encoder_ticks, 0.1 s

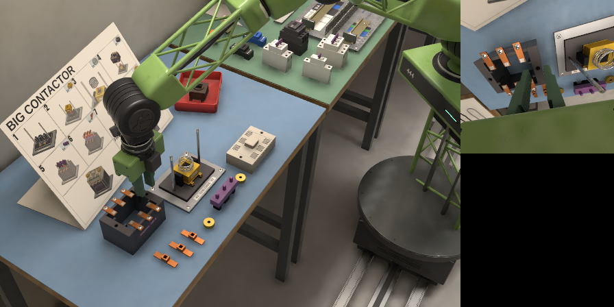R joints -11 55 65 0 61 63, 1054 194 85, -1 0 -100, -78 -62 1, 24. Torso joints 629. Base. Camera 1154 1017 1024, -24 -66 -71, -94 34 1
1922,2669,2784,2048,2743,2762,24,629,0,0,2048

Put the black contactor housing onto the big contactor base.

1921,2671,2786,2047,2737,2764,24,630,0,0,2048
